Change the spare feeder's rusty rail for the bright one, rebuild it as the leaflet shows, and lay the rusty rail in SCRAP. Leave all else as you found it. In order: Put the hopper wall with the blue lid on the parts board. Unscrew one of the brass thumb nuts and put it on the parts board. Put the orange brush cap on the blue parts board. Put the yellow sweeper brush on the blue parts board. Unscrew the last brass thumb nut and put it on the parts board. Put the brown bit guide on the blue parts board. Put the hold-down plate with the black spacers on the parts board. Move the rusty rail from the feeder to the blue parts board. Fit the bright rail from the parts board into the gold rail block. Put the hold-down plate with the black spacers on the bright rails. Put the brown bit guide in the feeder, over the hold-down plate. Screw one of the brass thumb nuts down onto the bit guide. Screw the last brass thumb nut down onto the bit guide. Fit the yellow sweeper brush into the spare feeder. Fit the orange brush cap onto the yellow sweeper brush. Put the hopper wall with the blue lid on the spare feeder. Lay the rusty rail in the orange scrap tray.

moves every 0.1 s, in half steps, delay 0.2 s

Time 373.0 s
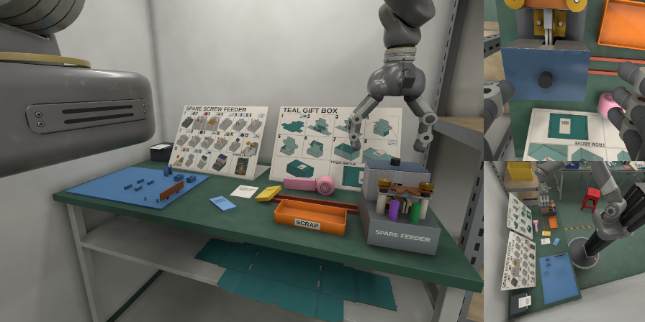C516 R583531398500600500406500534109t500431676i530563678m500563678r470564678e520413337

R418500521t500508500i500488500m500488500r500488500e477472500
R418500521t500510500i500488500m500488500r500488500e477474500
R418500518t500510500i500488500m500488500r500488500e473472508
R418500521t500510500i500488500m500488500r500488500
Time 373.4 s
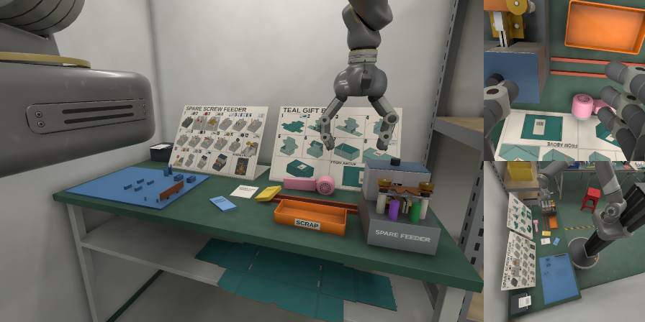C516 R567532402500600500406500534091t500437676i530551678m500551678r470552678e516408337

R418500521t500510500i500488500m500488500r500488500
R420500520t500511500i500488500m500488500r500488500
R421500518t500512500i500488500m500488500r500487500
R418500518t500512500i500488500m500488500r500487500
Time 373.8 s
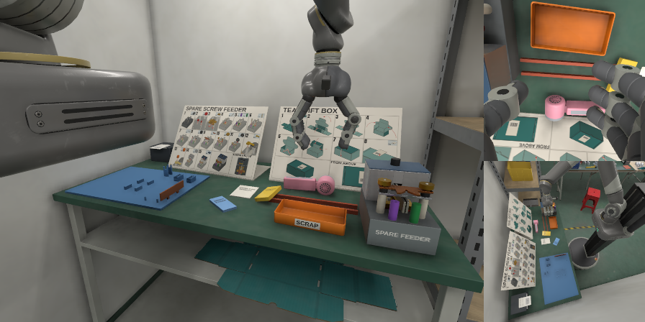C516 R548532407500600500406500535066t500447676i530537678m500537678r470538678e509401340

R418500521t500512500i500495500m500495500r500494500
R418500521t500512500i500495500m500494500r500494500
R417500520t500512500i500497500
R420500520500502500500t500513500
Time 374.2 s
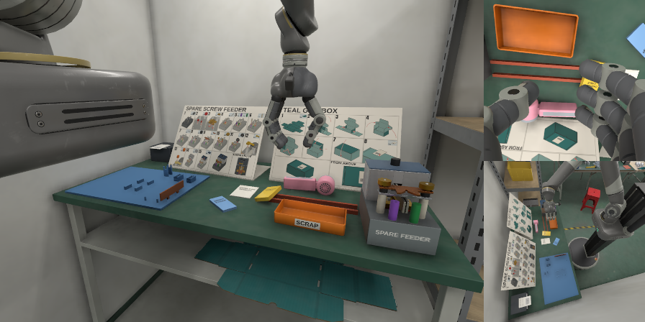C516 R528532412500600500406500535039t500462676i530524678m500524678r470524678e501395344

R420500520t500502499r500498499
R420500520t500505498i500496499m500496499r500496499
R420500520t500502500i500499500m500500499r500499500
R420500520t500507499i500497499m500497499r500497499
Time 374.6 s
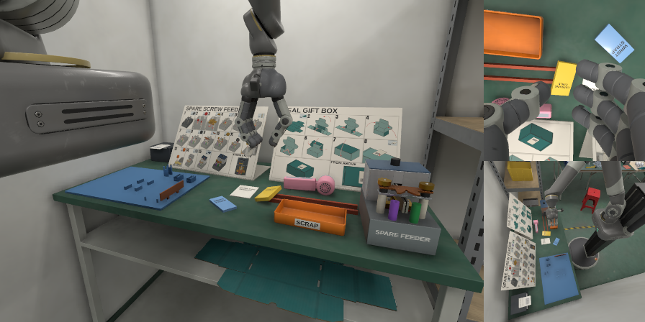C516 R510532417500600500406500535025t500472676i530521678m500520678r470521678e494392349

R418500521t500511497i500496498m500496498r500496498
R417500520t500502500i500501500m500502500r500501500e479498522
R418502518t500501500i500501500m500501500r500500501
R421502518t500497502i500503501m500504501r500503501
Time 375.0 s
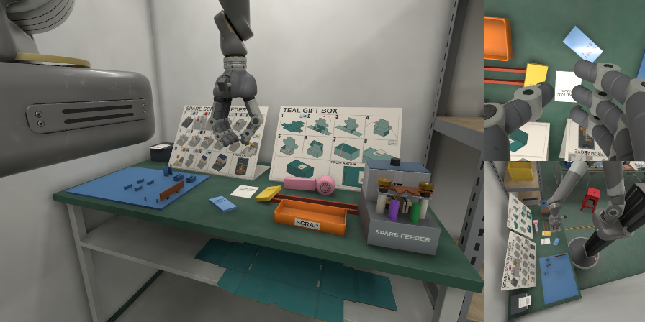C516 R494532421500600500406500535017t500478675i530518677m500518677r470518677e489391353

R421504521i500502501m500502501r500502501
R425512520
R430522518
R435534515
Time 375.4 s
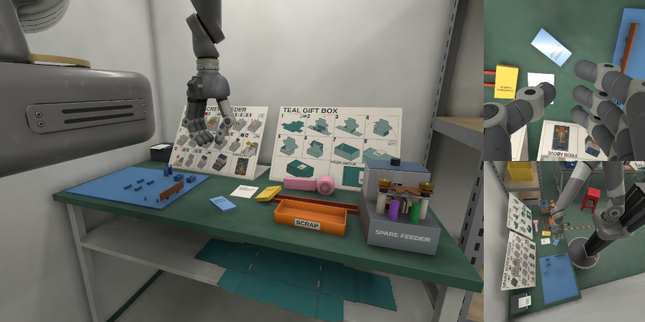C516 R476533425500600500407500536019t500478675i530520678m500520677r470519678e483390359

R442544514
R448556514
R451564514
R452566512
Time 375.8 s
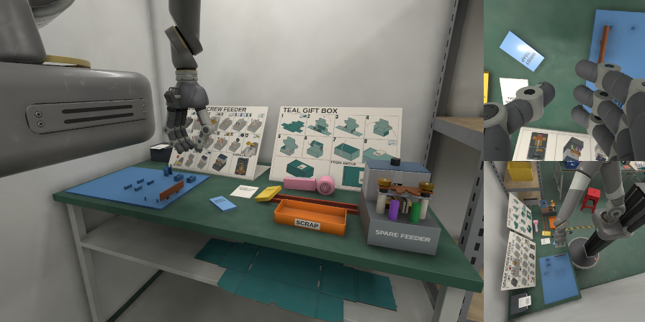C516 R462540429500600500406500535020t500477676i530520678m500520678r470520678e479394369

R453564511
R458560509
R463552509
R472538506
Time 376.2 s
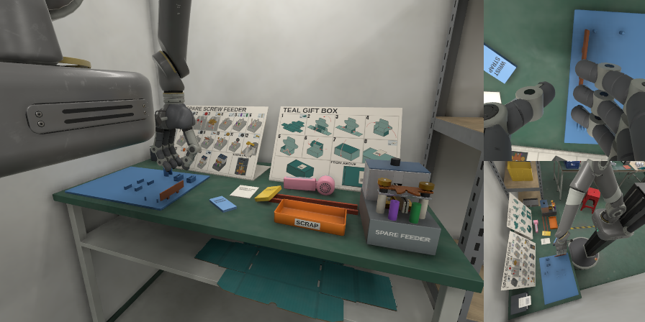C516 R450556432500600500406500535020t500477676i530520678m500520678r470520678e473405386

R480524503
R493512502
hold
R500498500
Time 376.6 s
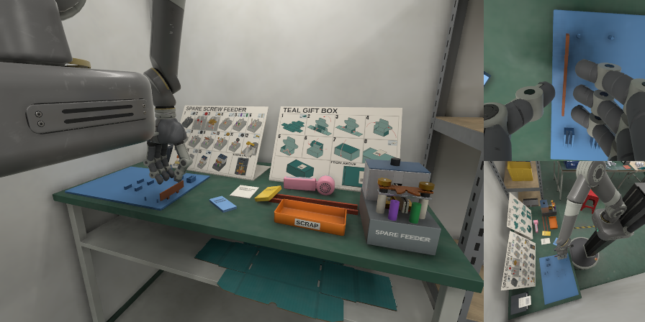C516 R444564434500600500406500535020t500477676i530520678m500521678r470520678e469409391

hold
hold
hold
R500514500
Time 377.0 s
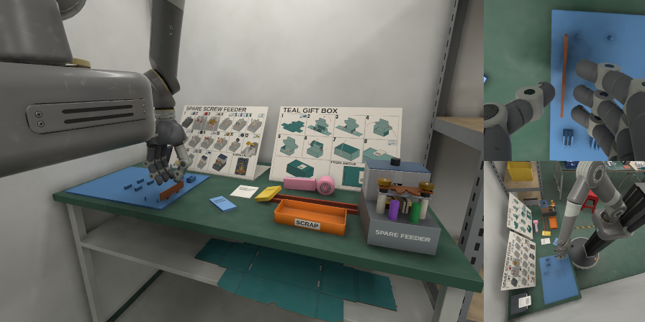C516 R444564434500600500406500535020t500477676i530520678m500520678r470520678e469409391

R500528500
R500530500
R501524499500502500500
R501518499
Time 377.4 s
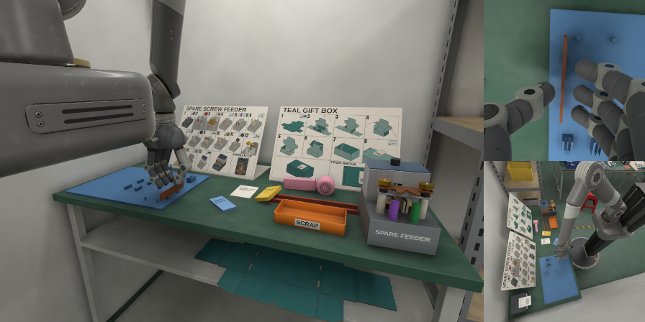C516 R444568434500600500406500535020t500477676i530520678m500520678r470520678e469411393

R499514499
R500508500
hold
hold
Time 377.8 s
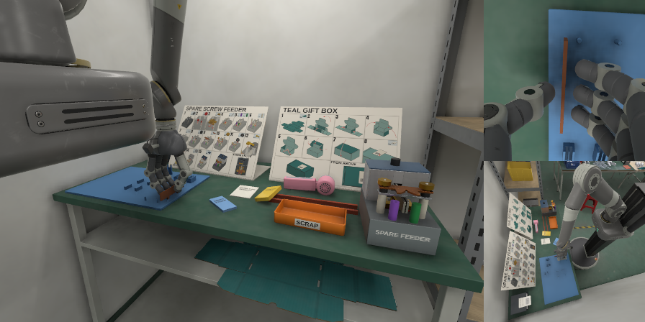C516 R444572434500600500407500536020t500477676i530520678m500520678r470520678e468415396

hold
Rt500504500i500496500m500496500r500495500
Rt500505500i500495500
Ri500495500m500496500r500494500
Rt500505500i500495500m500495500r500494500
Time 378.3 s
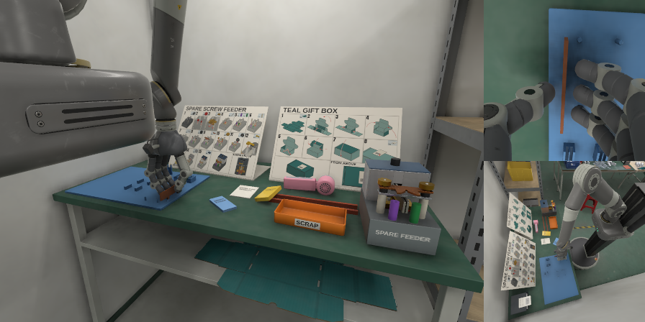C516 R444572434500600500407500536017t500478676i530519678m500519678r470518678e468414396

Rt500505500i500495500r500494500
Rt500505500i500495500m500495500r500494500
Rt500505500i500495500m500495500r500494500
Rt500505500i500495500m500495500r500499500
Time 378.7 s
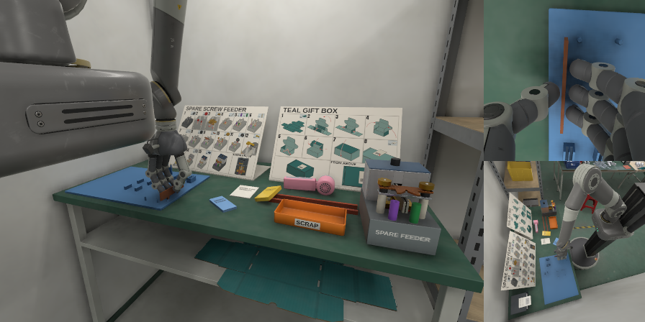C516 R444572434500600500407500536008t500483676i530514678m500515678r470512678e468414396

Rt500499500i500499500m500495500
Rt500503499i500498499m500499500r500496499
Rt500508496i500495497m500497498r500493497
Rt500515493i500493496m500495497r500491496
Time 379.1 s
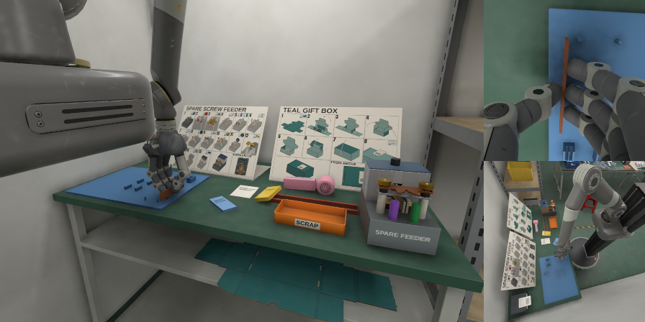C516 R444572434500600500407500536001t500486676i530510679m500510678r470510679e468414396

Rt500515493i500492497m500494497
Rr500492497
hold
Ri500492497
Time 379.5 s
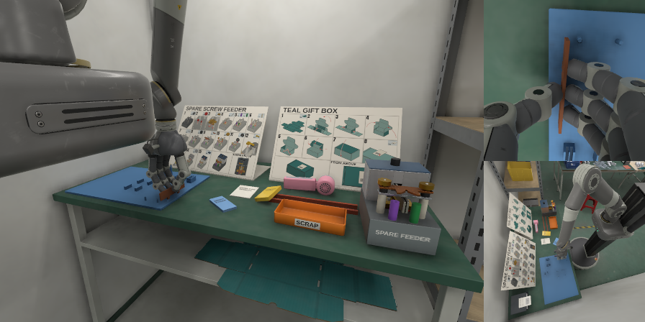C516 R444572434500600500407500536000t500487675i530510678m500509678r470508678e468415396

hold
hold
R500486500
R500468500
R501446499
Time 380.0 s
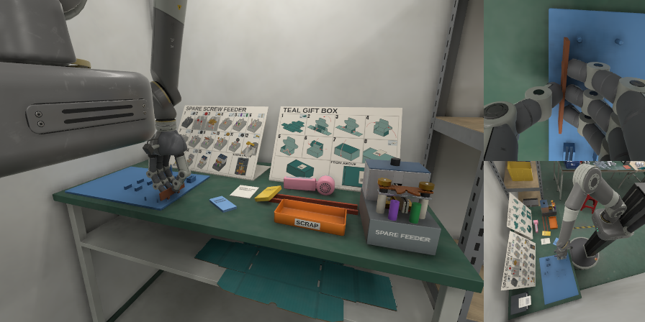C516 R444572434500600500407500536000t500487675i530510678m500509678r470508678e468414395

R504430496500502500500
R520422491500510500500
R537422485499518501500
R556430479499528501500
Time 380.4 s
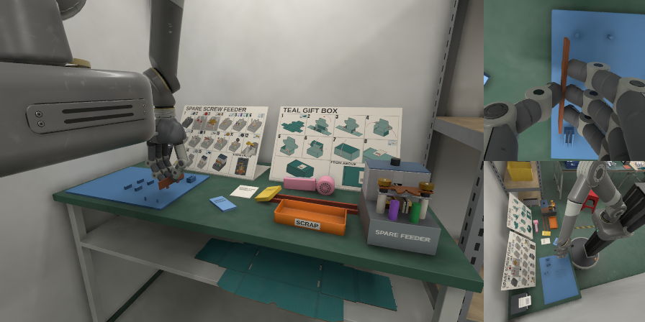C516 R445559433500600501407500538000t500487675i530510678m500509678r470508678e470404386

R570442473497536500500
R579456468499538499500
R583470466500538500500e530476446
R589482466499538501500e533486454
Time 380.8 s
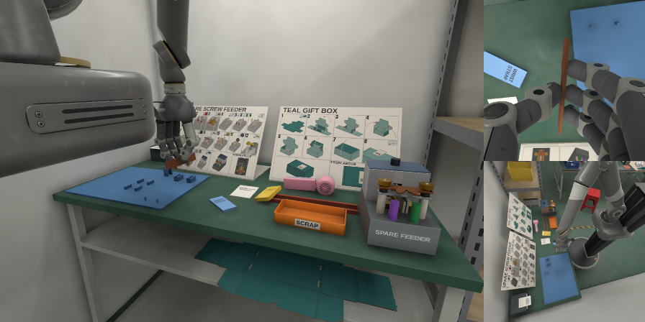C516 R458544428500600500418500558000t500487675i530510678m500509678r470508678e475394371

R593494465499538501500e528490463
R593498465500538500500e526494467
R594500463499538499500
R596500462499538499500
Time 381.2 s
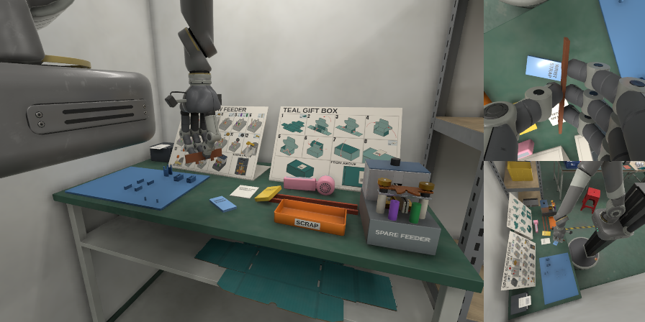C516 R476541421499600500436499577000t500487675i530510678m500509678r470508678e480391364

R594500463500538500500
R591498463500538500500
R593498462499540499500
R593500465499538499500
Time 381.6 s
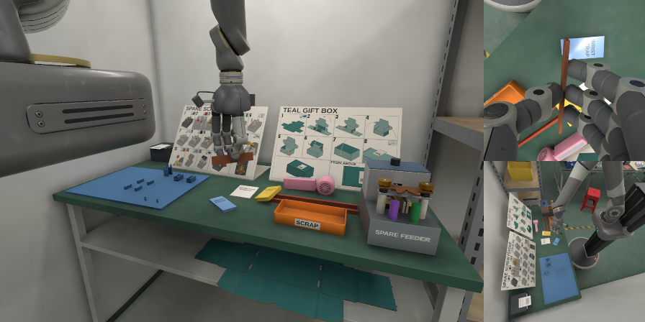C516 R499541411499600500465499594000t500487675i530510678m500509678r470508678e488391355

R593502465499538499500
R590508465499538499500
R584516468496538499500
R576534470490538499500
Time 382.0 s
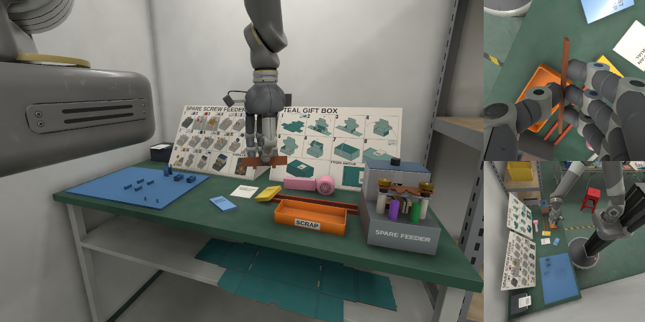C516 R517541404500600500491500600000t500487675i530510678m500509678r470508678e492392352

R565552476486538500500
R556564482483536503500
R545568485482534505500
R534558488486526503500e539560532
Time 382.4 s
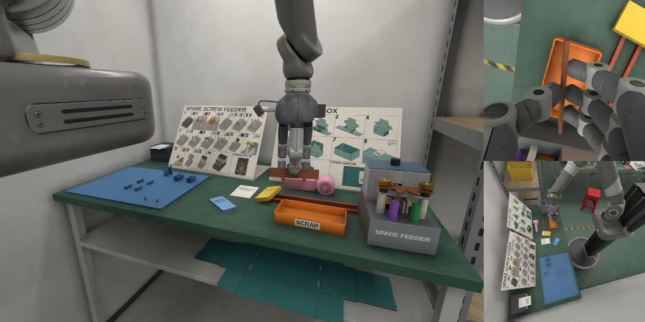C516 R534549397498600493520507598000t500487675i530510678m500509678r470508678e501400355

R523540494490516502500
R510518496494508500500
R501504499
hold
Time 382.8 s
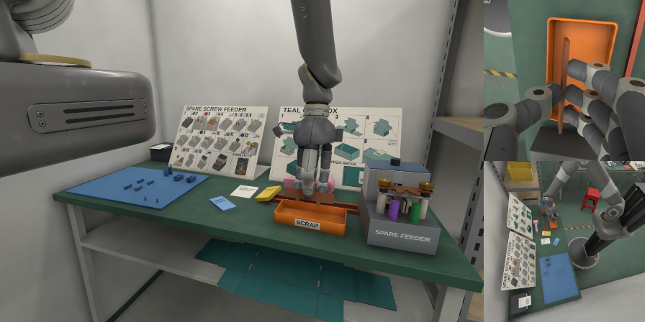C516 R542562394492598483540519590000t500487675i530510678m500509678r470508678e510414363

hold
R500518500
R500538500
R500544500
